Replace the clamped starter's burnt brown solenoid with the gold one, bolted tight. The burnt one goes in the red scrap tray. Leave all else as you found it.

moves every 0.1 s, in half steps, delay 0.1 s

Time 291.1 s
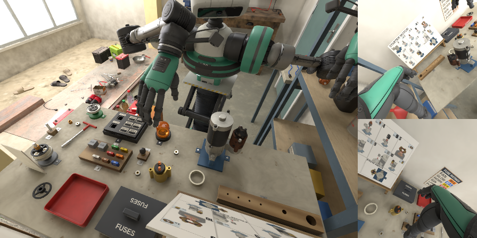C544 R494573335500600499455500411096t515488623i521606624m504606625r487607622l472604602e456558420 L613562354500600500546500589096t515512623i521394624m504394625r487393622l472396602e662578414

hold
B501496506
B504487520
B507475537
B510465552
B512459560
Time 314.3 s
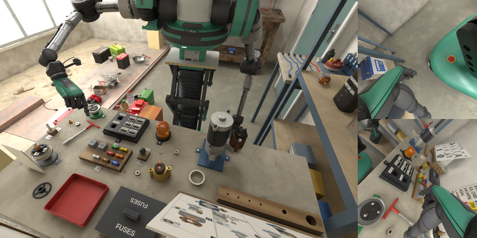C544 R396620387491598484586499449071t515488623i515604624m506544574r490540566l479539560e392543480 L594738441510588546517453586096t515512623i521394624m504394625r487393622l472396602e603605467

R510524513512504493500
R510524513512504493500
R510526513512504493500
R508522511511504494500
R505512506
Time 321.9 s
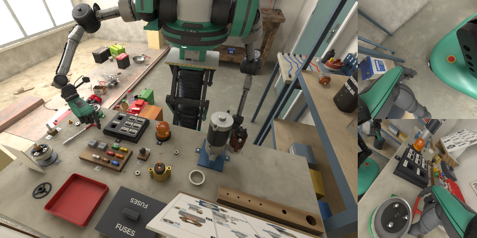C544 R399643391497600494584500446055t515500624i515594625m506545563r490542556l478541551e393549475 L594738441510588546517453586096t515512623i521394624m504394625r487393622l472396602e603605467

R493422490481500512500t500513501i501486501r499502499l500501500
R491424484480500513500t500512501
R488428481480500513500i500487501r500501500
R483432475480500513500
R479436469480500513500t500512501i500488501
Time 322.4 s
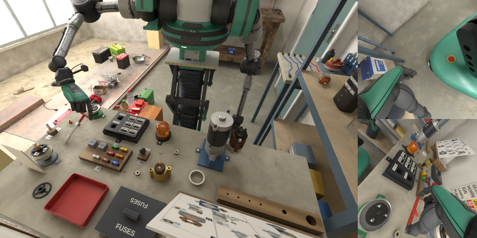C544 R396623387485596477584500446055t515499624i515594625m506545563r490543556l478542551e392542484 L594738441510588546517453586096t515512623i521394624m504394625r487393622l472396602e603605467

R477442463480500513500
R474448459478500514500
R484448472481500512500t500511501
R499440496488500507500
R512436519
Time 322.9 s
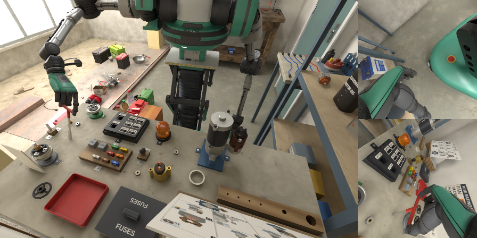C544 R390608378474588460584500446056t515499624i515594625m506545563r490543556l478542551e393539487 L594738441510588546517453586096t515512623i521394624m504394625r487393622l472396602e603605467

R517432530
R515450524
R507478510
hold
hold
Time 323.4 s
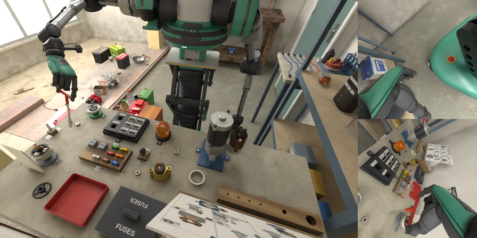C544 R393596383474588459584500446056t515499624i515594625m506545563r490543556l478542551e394535494 L594738441510588546517453586096t515512623i521394624m504394625r487393622l472396602e603605467

hold
R501498502
R508486501t500516501i501485501
R530444497t501526500i502475500m500500501r500499501l501499501
R554404495499502498500t501533498i502468498
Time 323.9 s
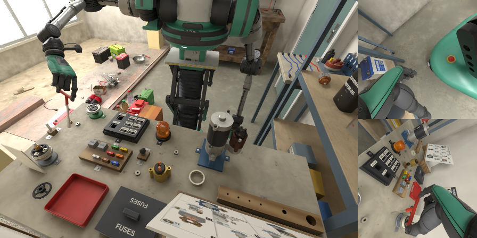C544 R394594383474588459584500446055t515499624i515594625m506545563r490543556l478542551e394535494 L594738441510588546517453586096t515512623i521394624m504394625r487393622l472396602e603605467

R575400493496512495500e504496515
R588416491494522492500m500500499r500501499l500501499
R600438489490532487500
R606458490488538484500
R610468489488540484500
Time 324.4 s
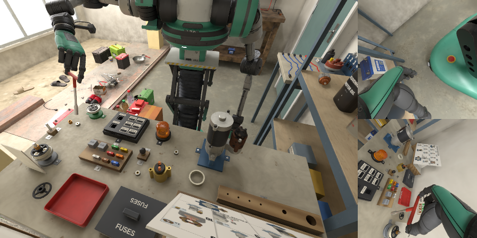C544 R416573380471587460572492431054t515500625i515594625m506545563r490543556l478542551e395533496 L594738441510588546517453586096t515512623i521394624m504394625r487393622l472396602e602605467

R610468489488542484500
R612466488487544482500
R593468487487538482500
R550480490490522490500
hold
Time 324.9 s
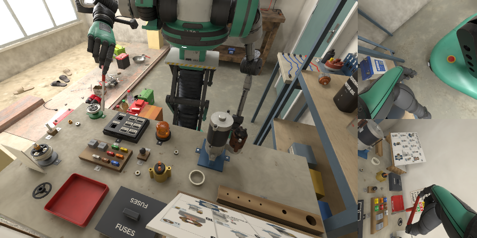C544 R443564377469587461542476412054t515500625i515594625m506545563r490543556l478542551e392539480 L594738441510588546517453586096t515512623i521394624m504394625r487393622l472396602e602605467

hold
hold
hold
R500498500 L500502500
Re500506497 L500508500e500508500
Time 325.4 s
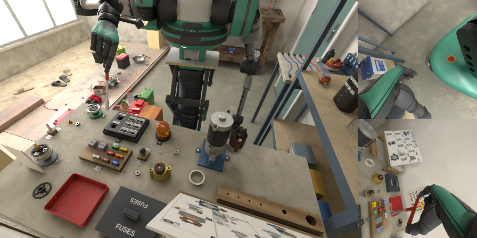C544 R443564377469586461540475412054t515500625i515594625m506545563r490543556l478542551e392539480 L594738441510588546517453586096t515512623i521394624m504394625r487393622l472396602e602605467

R500496500e499516496 L500516500e500518503
Re498524491 L501524502e501526504
Re498530491 L501528502e502530503
Re499534488 L501534502e501534502
Re499536486 L500538500e501538502
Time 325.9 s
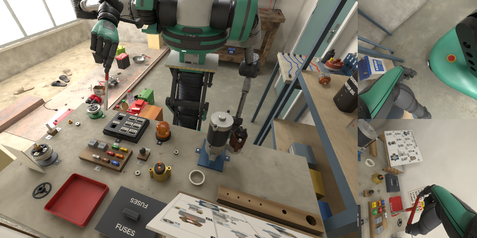C544 R443564377468586461540475412054t515500625i515594625m506545563r490543556l478542551e392545479 L594744441510588546517453586096t515512623i521394624m504394625r487393622l472396602e602612467

Re498538484 L499538498e501540502
Re498538481 L500536500e501538502
Re498536481 L500534500e500536500
R501498502e498530484 L500532500e499532498
Re499526486 L500526497e499528498
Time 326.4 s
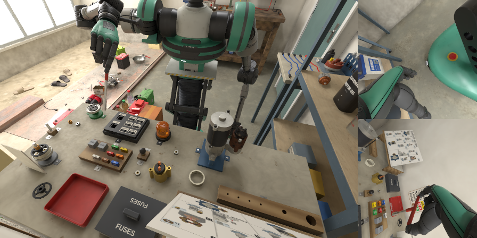C544 R443564377468586461540475412054t515500625i515594625m506545563r490543556l478542551e391555474 L594755441510588546517452586096t515512623i521394624m504394625r487393622l472396602e602622467

R500500500e499520488 L500518497e498520501
Re500512493 L499512498e498512501
hold
hold
hold
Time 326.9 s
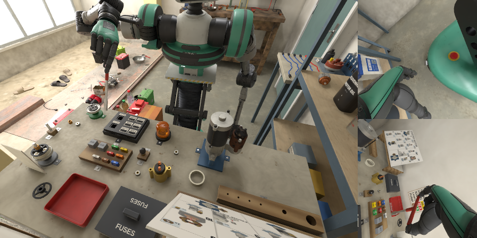C544 R443564377468586461540475412054t515500625i515594625m506545563r490543556l478542551e391558473 L594758441510588546517453586096t515512623i521394624m504394625r487393622l472396602e602625467

L500500500
R500500500
R506498501502502499500
R523494500499510496500
R540488497495516494500
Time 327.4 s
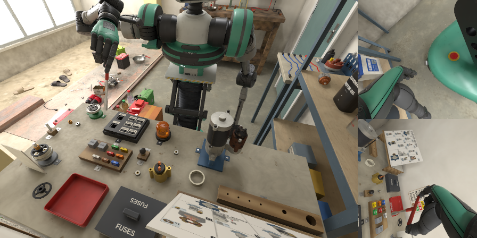C544 R444564377468587462539475411054t515500625i515594625m506545563r490543556l478542551e391558469 L594758441510588546517453586096t515512623i521394624m504394625r487393622l472396602e602625467

R555484496494520492500
R561482494494524492500
R561482494494524492500
R561482494493524490500
R561482494493524490500e549476400
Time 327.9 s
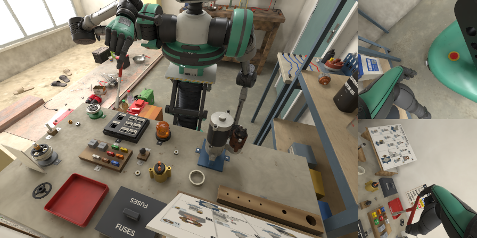C544 R458560376467587463518468407054t515500625i515594625m506545563r490543556l478542551e397559442 L594758441510588546517453586096t515512623i521394624m504394625r487393622l472396602e602625467

R561480494494524492500e554456412
R561480494494524492500e556438428
R562482493492524493500e557432437
R561482494492524493500e561424451
R562482496494524492500e560408470
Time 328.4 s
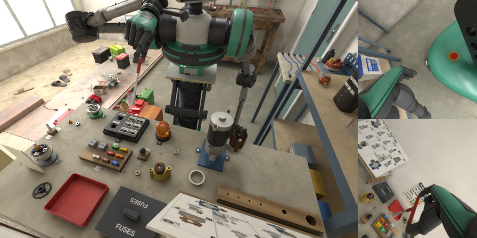C544 R475555374465587465494460408054t515500624i515594625m506545563r490543556l478542551e413543423 L594758441510588546517453586096t515512623i521394624m504394625r487393622l472396602e602625467

R562480496493524490500e566398485
R561480494493524490500e571402494
R561480494493522490500e576414498
R561482494494522492500e578426501
R561482494494522492500e582436503
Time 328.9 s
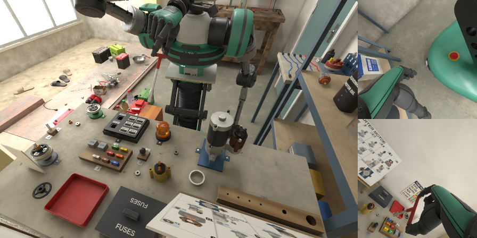C544 R491550373464587467471456415054t515500624i515594625m506545563r490543556l478542551e433518421 L594758441510588546517453586096t515512623i521394624m504394625r487393622l472396602e602625467

R562482496494520492500e583444507
R562486496495514494500e580450512
R564492494496510495500e579454518
R564492494496508495500e580458522
R556492495498508497500e573468523
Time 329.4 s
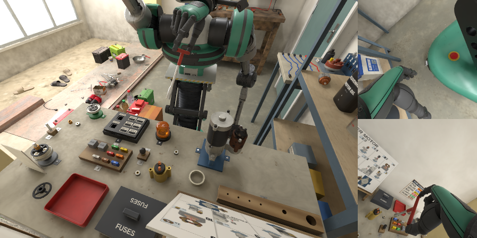C544 R507546371464588468456454423054t515500624i515594625m506545563r490543556l478542551e455505424 L594758441510588546517453586096t515512623i521394624m504394625r487393622l472396602e602625467

R533494497e541484514
Re511496504
hold
hold
hold
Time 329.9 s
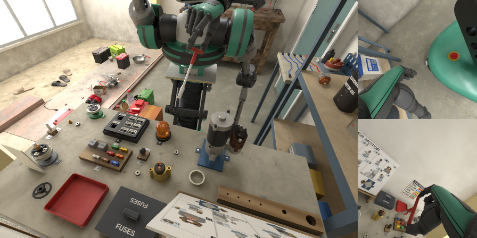C544 R513545370464588469453454424054t515500624i515594625m506545563r490543556l478542551e460503426 L594758441510588546517453586096t515512623i521394624m504394625r487393622l472396602e602625467

hold
B500504505
B499513517
B497525531
B496534543
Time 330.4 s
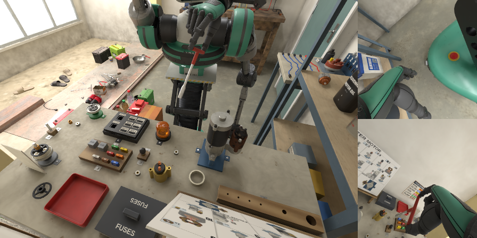C544 R518545370466588467456454423054t515500624i515594625m506545563r490543556l478542551e468503423 L598758443509588547514453587096t515512623i521394624m504394625r487393622l472396602e607625470

B495540550
B495542553
B495540551
B496535544
B497526533
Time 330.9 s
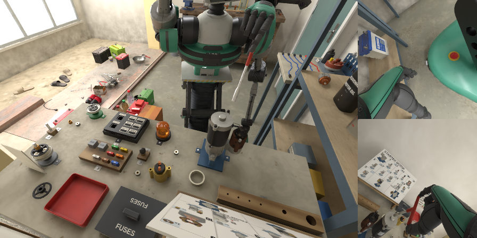C544 R561546371471588462471454416054t515500624i515594625m506545563r490543556l478542551e499503413 L623758457499588547498453588096t515512623i521394624m504394625r487393622l472396602e627625486

B498515520
hold
R487500500500500497500
R489500498
hold
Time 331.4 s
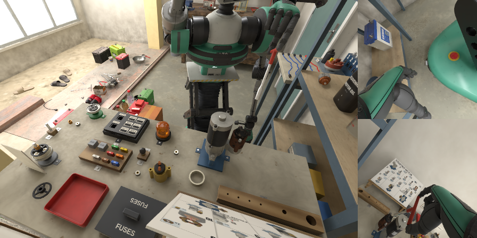C544 R569546373474588460475454415054t515500624i515594625m506545563r490543556l478542551e504503412 L629758462497588547493453588096t515512623i521394624m504394625r487393622l472396602e630625489

hold
hold
hold
hold
R496518501e502494506
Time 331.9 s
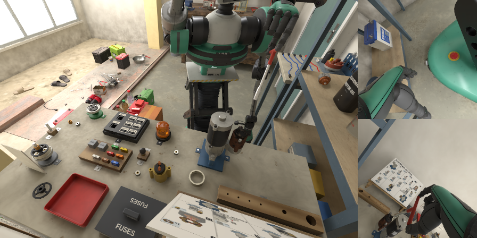C544 R570546373474588460475454415054t515500624i515594625m506545563r490543556l478542551e504503412 L629758462497588547493453588096t515512623i521394624m504394625r487393622l472396602e630625489

R497538500e506492511
R498546501e506498505
R498546501e506506495
R497546500e507510490
R494546499e509510488
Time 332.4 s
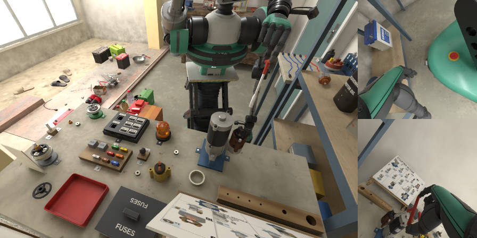C544 R569556373474588460475454415054t515500624i515594625m506545563r490543556l478542551e506503412 L629758462497588547493453588096t515512623i521394624m504394625r487393622l472396602e630625489

R494546499
R497542500
R498526501
R498508501498502501500
hold
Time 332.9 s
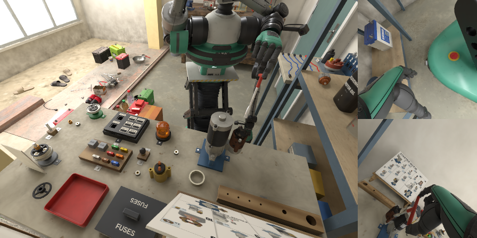C544 R568566372474588460475454415054t515500624i515594625m506545563r490543556l478542551e507505410 L629758462497588547493453588096t515512623i521394624m504394625r487393622l472396602e630625489

R500498500500500500500
hold
R490504497499498496500
R479510496497496492500
R472514493494494492500
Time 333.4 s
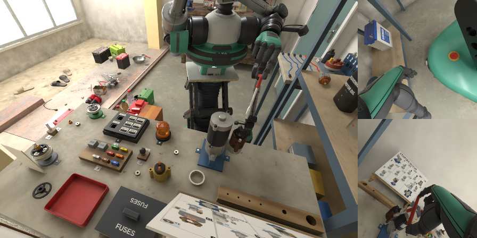C544 R567567372476588459474454415054t515500624i515594625m506545563r490543556l478542551e504506409 L629758462497588547493453588096t515512623i521394624m504394625r487393622l472396602e630625489

R475512494494494492500
R485508496
hold
hold
hold
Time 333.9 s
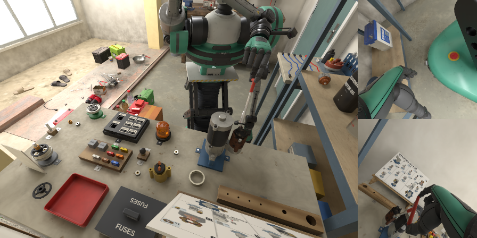C544 R563569371481588456475452416054t515500624i515594625m506545563r490543556l478542551e500506408 L629758462497588547493453588096t515512623i521394624m504394625r487393622l472396602e630625489

hold
hold
R500500500
R501506502
R501508502
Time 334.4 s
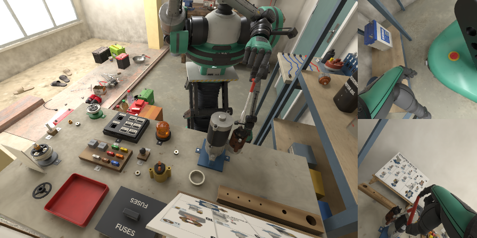C544 R563569371481588456475452416054t515500624i515594625m506545563r490543556l478542551e501506408 L629758462497588547493453588096t515512623i521394624m504394625r487393622l472396602e630625489

hold
R500502500
hold
R500500500
hold
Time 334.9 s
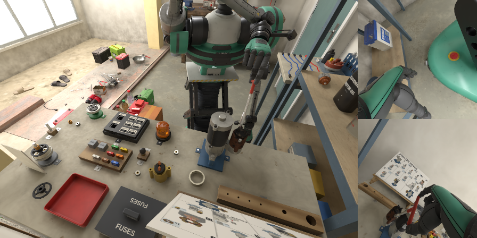C544 R563571371481588456475452416054t515500624i515594625m506545563r490543556l478542551e501506408 L629758462497588547493453588096t515512623i521394624m504394625r487393622l472396602e630625489

R499500498t503532498
hold
R500500500
hold
hold
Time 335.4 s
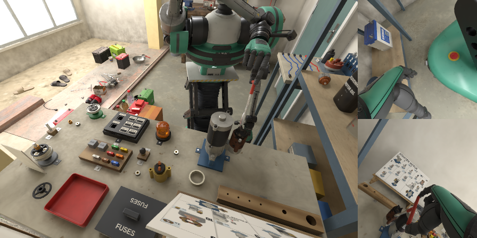C544 R563571371481588456475452416054t517500625i515593625m506545563r490543556l478542551e501506408 L629758462497588547493453588096t515512623i521394624m504394625r487393622l472396602e630625489

Rt500532498
hold
R500500500
hold
R499500498
R499500498
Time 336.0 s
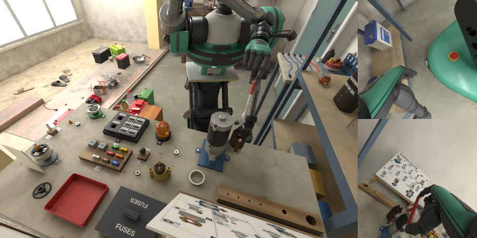C544 R563571370481588456475452416054t516500625i515593625m506545563r490543556l478542551e501506407 L629758462497588547493453588096t515512623i521394624m504394625r487393622l472396602e630625489

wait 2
R500500500
hold
R500500500
hold
R498500501
R498502501
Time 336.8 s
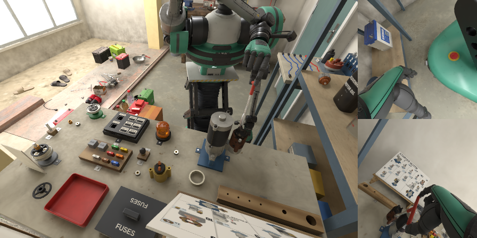C544 R563572370481588456475452416054t516500625i515593625m506545563r490543556l478542551e501507407 L629758462497588547493453588096t515512623i521394624m504394625r487393622l472396602e630625489

hold
Rt499532498
hold
hold
hold
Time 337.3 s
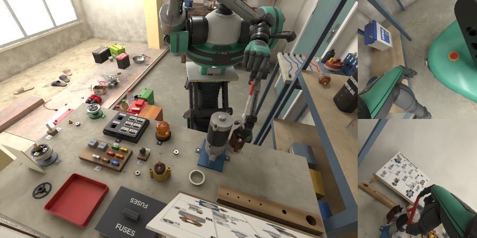C544 R563572370481588456475452416054t514500624i515594625m506545563r490543556l478542551e501507407 L629758462497588547493453588096t515512623i521394624m504394625r487393622l472396602e630625489

R499500498
hold
hold
Rt502532498
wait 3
R498500497502500499500
R492498493502500496500
R490496490504500495500
R492496489t503532498
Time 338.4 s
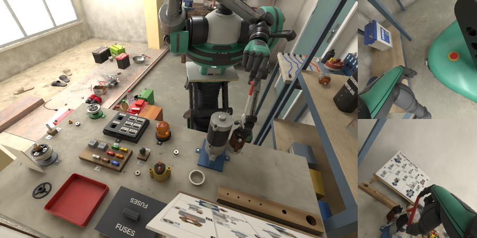C544 R562571369483589457474454415054t514500624i515593625m506545563r490543556l478542551e498507407 L629758462497588547493453588096t515512623i521394624m504394625r487393622l472396602e630625489

R494494482509500496500
R493488470518500494500
R488484461524500492500
R487486460526500491500
R487490462524500492500
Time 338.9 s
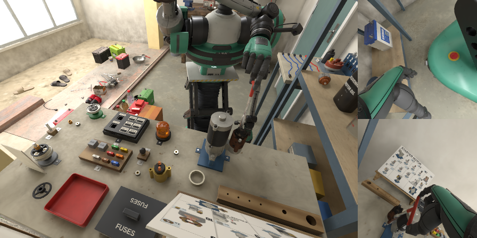C544 R560569362488596473471471409054t515500624i515593625m506545563r490543556l478542551e489510404 L629758462497588547493453588096t515512623i521394624m504394625r487393622l472396602e630625489

R489492468520500493500
R493496480512500496500
R497498492
R499500498500500500500
hold
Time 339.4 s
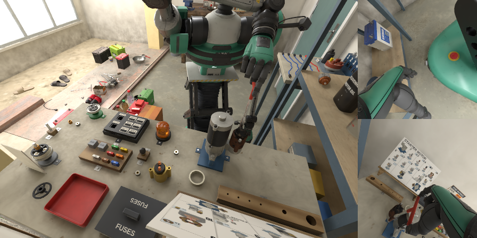C544 R558569358492598484471482406054t515500624i515593625m506545563r490543556l478542551e486513402 L629758462497588547493453588096t515512623i521394624m504394625r487393622l472396602e630625489

hold
hold
R498500494502498499500
R496500485508498497500
R493500478514500495500
R492500473516500495500
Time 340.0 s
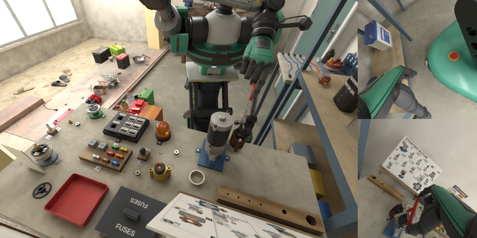C544 R558569356494599490471489405054t515500624i515593625m506545563r490543556l478542551e484515401 L629758462497588547493453588096t515512623i521394624m504394625r487393622l472396602e630625489

R492500476515498496500
R494500482510500497500
R494502489506500498500
R498502494
R499502498
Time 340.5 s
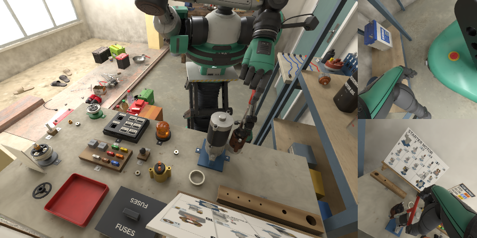C544 R556569352497600500471499404054t515500624i515593625m506545563r490543556l478542551e482517399 L629758462497588547493453588096t515512623i521394624m504394625r487393622l472396602e630625489

hold
R500502500
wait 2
Rt501517501i500484501
Rt500501500i500499500
Rt500499500i500501500
Rt500499500i500502500
Rt500499500i500502500
Rt500498500i500502500
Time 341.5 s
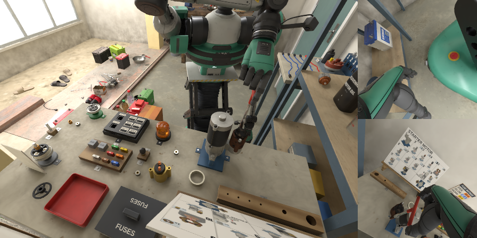C544 R556570352497600499471498404058t515497624i515596625m506545563r490543556l478542551e482517399 L629758462497588547493453588096t515512623i521394624m504394625r487393622l472396602e630625489

R500500500t500493500i500507500m500499504r500498503l501498502
Rt500491499i500509499m500499506r500499503l500499503
Ri501507499m500500506r500498507l501498506
Rm500500506r500500504l500499504
Rm500500506r500500502
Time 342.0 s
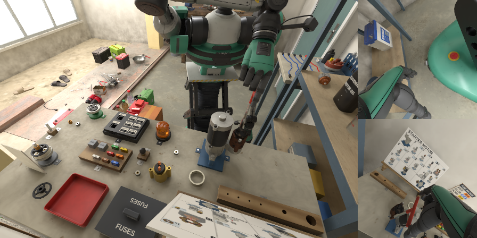C544 R556570352497600499471498404072t515488623i515605624m506544569r490541561l478540555e482517399 L629758462497588547493453588096t515512623i521394624m504394625r487393622l472396602e630625489

Rr500500502l500500502
hold
Rr500500502
Rr500500502l501500501
hold
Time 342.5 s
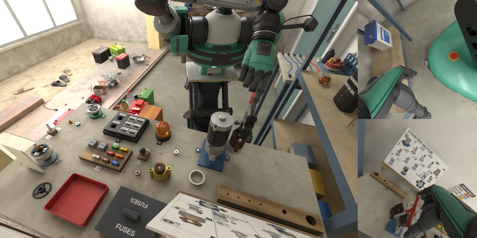C544 R556570352497600499471498404073t515487623i515606624m506544574r490541564l478540558e482517399 L629758462497588547493453588096t515512623i521394624m504394625r487393622l472396602e630625489

R490500507500502497500r500499501
R476498518501502494500r500499501l500499501
R474500532501502494500
R491506544
R525508533502498499500
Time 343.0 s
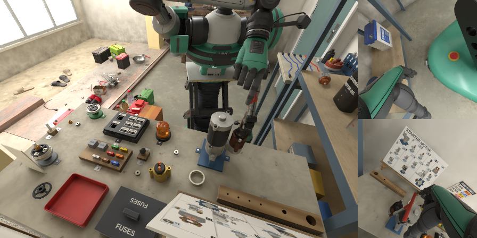C544 R552570357500600499470499405073t515487623i515606624m506544574r490540566l479539560e477517401 L629758462497588547493453588096t515512623i521394624m504394625r487393622l472396602e630625489

R564506504502492499500
R576504500501488502500e560496490
R563502527500488500500e547490499
R531498557500488500500e515488506
R496496571500488500500e481488512
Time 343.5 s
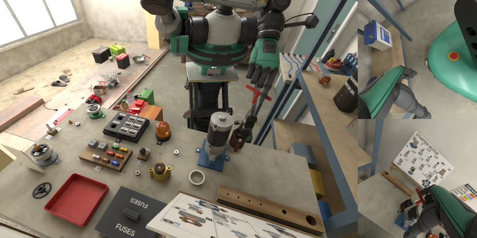C544 R567571363500600500478500403073t515487623i515606623m506544574r490540566l479539560e487516400 L629758462497588547493453588096t515512623i521394624m504394625r487393622l472396602e630625489

R462498562500488500500i500499500
R436500538500488500500
R427500503500488500500
R431500469502488499500
R453500445501488502500e446524505
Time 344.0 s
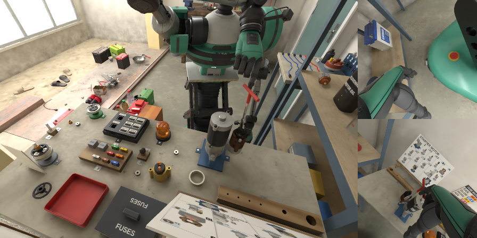C544 R554571372500600499489499401072t515487623i516605624m506544574r490540566l479539560e469518403 L629758462497588547493453588096t515512623i521394624m504394625r487393622l472396602e630625489

R486498432501488502500e485514496
R524498439500488500500
R551500461500488500500
R561498494497488500500
R556498528497488500500
